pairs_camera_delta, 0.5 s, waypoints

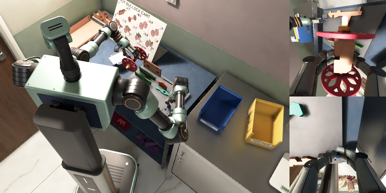R 166 84 1530, -14 68 72, 76 55 -36, 3, tips 0 -11 145, 12 5 146, -12 12 147. L -66 -249 1579, 61 70 38, -59 9 80, 42, tips 0 44 146, 12 -15 146, -12 -15 146. Base. Camera 1367, 0 -56 -83

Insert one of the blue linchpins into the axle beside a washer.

R: position x=-1 y=-16 z=-24 grip=-3 thumb thumb_x=+0 thumb_y=+6 thumb_z=-3 index index_x=+0 index_y=-3 index_z=-1 middle middle_x=+0 middle_y=-8 middle_z=-3 | L: position x=+0 y=+0 z=-1 rotation rx=-0.1 ry=-0.2 rz=-0.5 grip=-15 thumb thumb_x=+0 thumb_y=-23 thumb_z=-4 index index_x=+0 index_y=+17 index_z=-7 middle middle_x=+0 middle_y=+17 middle_z=-7 | base forward=+0 left=+0 turn_left=+0.0
